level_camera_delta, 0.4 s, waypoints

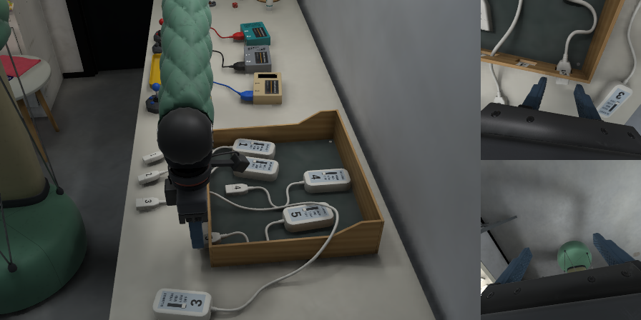R -822 412 478, 0 100 0, -100 0 -8, 110. L -98 665 619, 0 100 0, 8 0 -100, 50. Camera 716, -2 63 77, 100 3 0

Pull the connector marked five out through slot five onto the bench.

R501501499500500500500 L504527500500499500500
